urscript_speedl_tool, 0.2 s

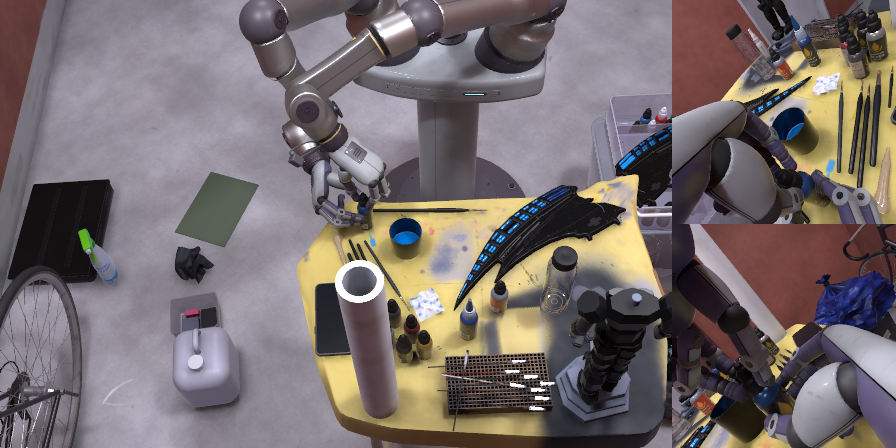R -99 1374 967, 84 26 -47, -47 -5 -88, 23, tips 16 31 136, 24 71 138, 6 70 138, -11 28 71. L -90 1328 967, 0 100 -1, -88 0 47, 16, tips 17 -32 137, 24 -66 138, 6 -63 138, -11 -28 70. Camera 1423, -9 82 56, 99 11 0

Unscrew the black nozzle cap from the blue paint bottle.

speedl(in_tool([0.000, 0.000, 0.000, 0.00, 0.00, 0.00]), a=5) # right
rq_move(234) # right
set_thumb([0.000, 0.000, 0.000]) # right
set_index([0.000, 0.000, 0.000]) # right
set_middle([0.000, 0.000, 0.000]) # right
set_ring([0.000, 0.000, 0.000]) # right
speedl(in_tool([0.000, 0.000, 0.000, 0.00, 0.00, 0.00]), a=5) # left
rq_move(213) # left
set_thumb([-0.004, 0.025, 0.005]) # left
set_index([0.000, -0.025, 0.005]) # left
set_middle([0.000, -0.015, 0.005]) # left
set_ring([0.000, 0.000, 0.000]) # left
